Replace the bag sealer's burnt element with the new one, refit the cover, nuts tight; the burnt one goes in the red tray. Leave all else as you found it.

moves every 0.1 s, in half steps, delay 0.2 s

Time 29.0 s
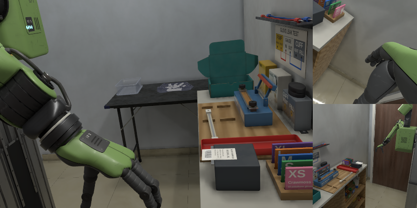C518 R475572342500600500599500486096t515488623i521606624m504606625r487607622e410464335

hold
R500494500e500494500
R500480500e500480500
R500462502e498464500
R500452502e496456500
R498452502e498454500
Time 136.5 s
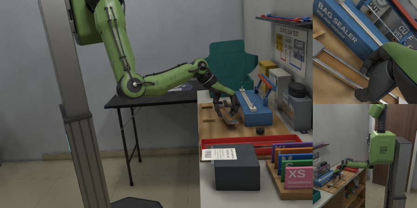C518 R559606513498599488600502501032t515522625i524569626m507570625r490540566e470560484

Rt500505499i500495499m500499499
Rt501512498i499493499m500498499r500500498
Rt502517496i499492498m499496498r500500497
Ri499492498
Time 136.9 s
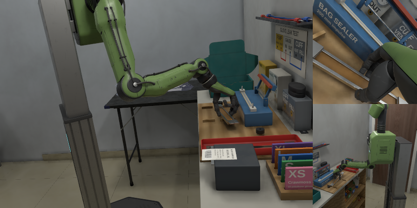C518 R559606514498599488600502501031t515522625i524567626m507568625r490540565e470560484

R500498500i499491498r500500497
R500486500500502500500m500494498r500500497
R503470501499504498500
R512454510501506497500i499490497r500501497
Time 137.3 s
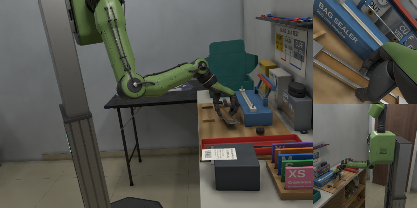C518 R559605514498599488600502500029t515523624i524567626m506568625r490540561e470560484

R524448519506508498500
R537448529507512497500
R544452533510514498500t502514497r500501497
R542458533510512498500
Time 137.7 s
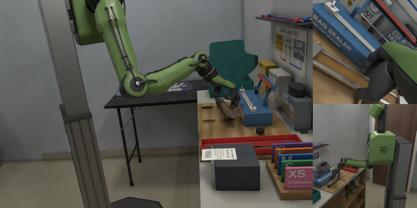C518 R563596517499600492600501494029t515523624i524567626m506568625r490541559e476560487

R536464527508508499500
R527472520506506498500
R521480516
R512490508502502499500
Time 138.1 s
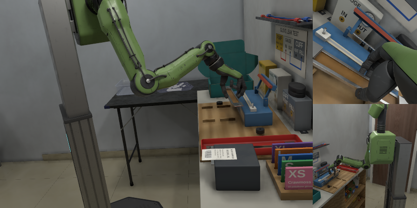C518 R570589522499600497599500488029t515523624i524567626m506568625r490542556e484560493

R503496503
hold
hold
Rm500495498r500499501
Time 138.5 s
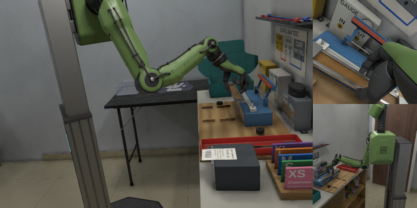C518 R572587524500600499599500487029t515523624i524567626m506568625r490542556e485559494

Ri499494498
Rr500499501
Rr500498501
hold
Ri499493499
